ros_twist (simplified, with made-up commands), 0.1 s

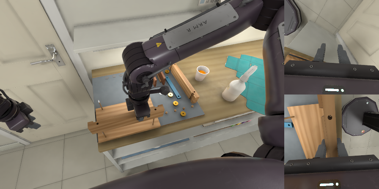R 381 -83 159, 0 0 -100, -100 1 0, 26. L 469 329 150, 18 0 -98, 85 50 15, 32. Base. Head -16 54. Camera 127 -19 660, 56 -16 -81, -28 -96 0

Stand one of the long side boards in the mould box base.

right_twist: {linear: {x: -0.001, y: 0.000, z: -0.023}, angular: {x: 0.00, y: 0.00, z: 0.00}}
right_gripper: {position: 0.000}
left_twist: {linear: {x: 0.000, y: 0.000, z: 0.000}, angular: {x: 0.00, y: 0.00, z: 0.00}}
left_gripper: {position: 0.032}
cmd_vel: {linear: {x: 0.000, y: 0.000}, angular: {z: 0.00}}
head: {pan: 0.00, tilt: 0.00}
